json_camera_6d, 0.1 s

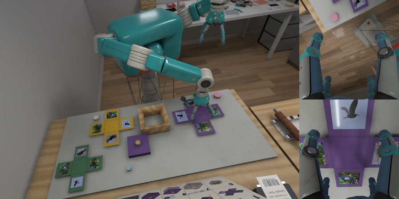R 255 55 861, 9 68 73, 59 -63 51, 126, tips 0 -78 120, 78 0 120, 0 78 120, -78 0 120. L 314 -317 830, 9 69 72, -87 41 -29, 126, tips 0 73 123, 73 0 123, 0 -73 123, -73 0 123. Base. Camera 729, -9 -69 -72
{"right": {"position": [0.255, 0.055, 0.861], "rotation": [-0.804, -0.382, 0.456, 0.588, -0.625, 0.513], "gripper": 0.126, "thumb": [0.000, -0.078, 0.120], "index": [0.078, 0.000, 0.120], "middle": [0.000, 0.078, 0.120], "ring": [-0.078, 0.000, 0.120]}, "left": {"position": [0.314, -0.317, 0.830], "rotation": [0.494, 0.595, -0.634, -0.865, 0.409, -0.290], "gripper": 0.126, "thumb": [0.000, 0.073, 0.123], "index": [0.073, 0.000, 0.123], "middle": [0.000, -0.073, 0.123], "ring": [-0.073, 0.000, 0.123]}, "base": [0.000, 0.000, 0.000]}

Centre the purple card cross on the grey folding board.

{"right": {"position": [0.258, 0.071, 0.876], "rotation": [-0.809, -0.377, 0.451, 0.581, -0.629, 0.516], "gripper": 0.126, "thumb": [0.000, -0.078, 0.120], "index": [0.078, 0.000, 0.120], "middle": [0.000, 0.078, 0.120], "ring": [-0.078, 0.000, 0.120]}, "left": {"position": [0.314, -0.317, 0.830], "rotation": [0.494, 0.595, -0.634, -0.865, 0.410, -0.290], "gripper": 0.126, "thumb": [0.000, 0.073, 0.123], "index": [0.073, 0.000, 0.123], "middle": [0.000, -0.073, 0.123], "ring": [-0.073, 0.000, 0.123]}, "base": [0.000, 0.000, 0.000]}
